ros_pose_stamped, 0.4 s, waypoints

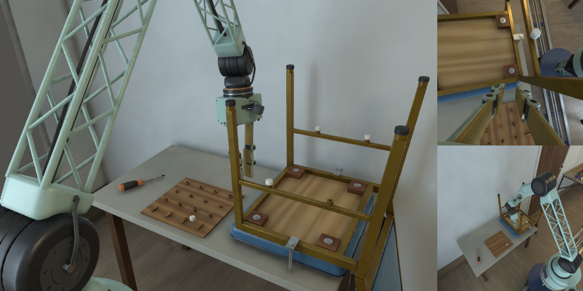R 477 -472 231, -19 2 -98, -42 90 10, 31. Base. Camera -447 -189 803, 87 -20 -44, -25 -97 -6
pose: {position: {x: 0.4774, y: -0.4723, z: 0.2313}, orientation: {x: 0.220, y: -0.970, z: -0.032, w: 0.093}}
gripper: {position: 0.0310}
base: {forward: 0.0000, left: 0.0000, turn_left: 0.000}

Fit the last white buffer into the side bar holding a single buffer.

pose: {position: {x: 0.5354, y: -0.3746, z: 0.1388}, orientation: {x: 0.314, y: -0.944, z: 0.011, w: 0.095}}
base: {forward: 0.0002, left: 0.0000, turn_left: 0.000}
